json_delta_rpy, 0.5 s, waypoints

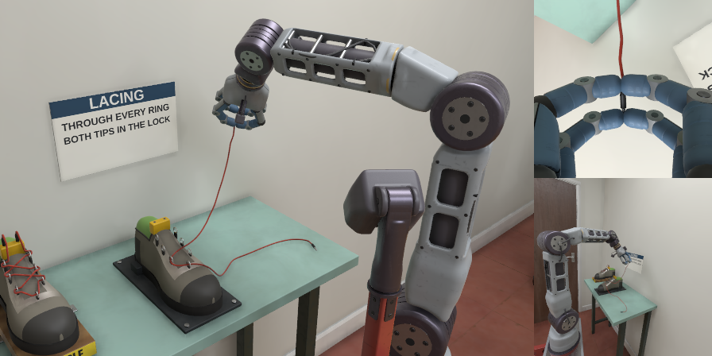R 787 130 328, 64 -16 -75, 50 83 25, 0, tips 18 -7 130, 18 5 130, -18 7 132, -18 -7 132. Base. Camera -189 696 697, 76 -51 -41, -55 -84 2

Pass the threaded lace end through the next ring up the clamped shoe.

{"arm": {"position": {"x": -20.4, "y": 61.0, "z": -129.1}, "rotation": {"roll": 2.1, "pitch": 23.8, "yaw": 22.1}, "thumb": {"thumb_x": 0.0, "thumb_y": 1.1, "thumb_z": -0.3}, "index": {"index_x": 0.0, "index_y": -2.2, "index_z": -1.4}, "middle": {"middle_x": 0.0, "middle_y": -5.5, "middle_z": -3.0}, "ring": {"ring_x": 0.0, "ring_y": 6.0, "ring_z": -2.7}}, "base": {"forward": 0.1, "left": 0.0, "turn_left": 0.0}}
